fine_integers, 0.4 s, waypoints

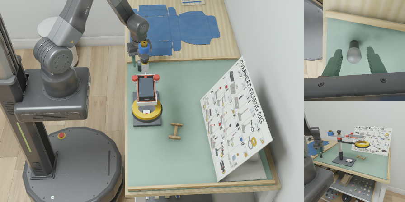R 402 203 58, 0 -1 -100, 96 26 -1, 46. Base. Camera 411 -1125 1285, 2 66 -75, 100 -4 -1
40162,20304,5779,19067,24966,-127,4572,0,0,0

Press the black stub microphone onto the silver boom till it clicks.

40165,20307,5791,19080,24910,-124,308,34,9,-4
